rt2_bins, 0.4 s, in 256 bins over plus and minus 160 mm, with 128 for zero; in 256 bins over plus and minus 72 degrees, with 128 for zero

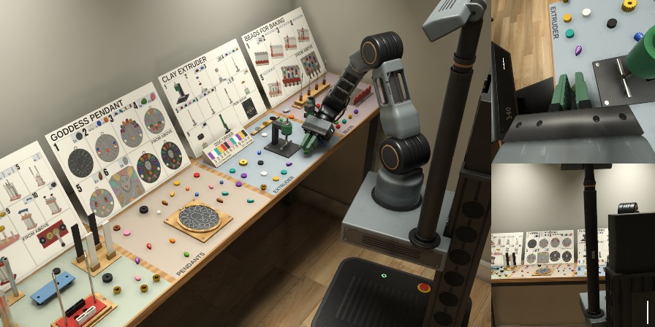R 389 -66 818, 19 81 -56, 97 -23 0, 11. Base. Camera -146 1538 1879, 36 -75 -56, -90 -43 0

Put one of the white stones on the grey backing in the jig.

0 128 129 126 128 129 128 229 128 128 128
